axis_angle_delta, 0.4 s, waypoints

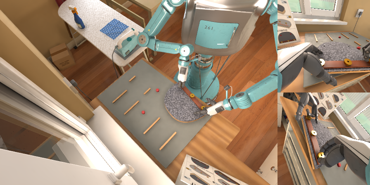R 379 -125 67, 0 0 -100, 100 -3 0, 17, tips 14 31 124, 23 64 125, 5 62 125. L 504 13 57, -36 -60 -72, -89 46 5, 71, tips 15 13 123, 15 -104 124, 5 -43 74. Base. Camera 967 -115 1043, -42 -24 -88, -29 95 -12

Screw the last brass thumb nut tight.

right position: 0.2 0.0 0.0; rotation: 0.02 0.05 -1.00 7.6; gripper: 0.3; thumb: 0.4 2.7 -1.1; index: -0.2 -1.3 -0.5; middle: 0.0 -1.1 -0.5
left position: -0.4 0.1 -1.0; rotation: -0.03 0.99 -0.15 1.3; gripper: 7.2; thumb: 0.0 0.0 0.0; index: 0.0 -0.2 -0.1; middle: 0.1 -0.2 0.5
base: 0.0 0.0 0.0
